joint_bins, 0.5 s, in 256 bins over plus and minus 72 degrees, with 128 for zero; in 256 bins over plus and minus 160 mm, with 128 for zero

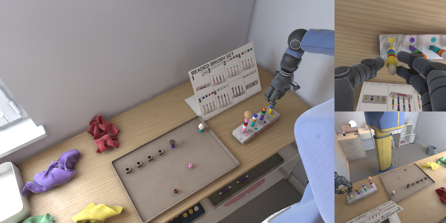R joints 47 87 -68 98 -69 -6 18, 529 -743 160, 1 0 -100, 13 99 0, 21, tips 0 -22 176, 15 21 178, -15 21 178. Torso joints 883. Base. Camera 133 215 1258, 50 -36 -79, -64 -77 -6

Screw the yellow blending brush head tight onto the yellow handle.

134 128 122 128 129 128 38 35 128 128 128 128 128 128 128 128 128 128 128 128 128
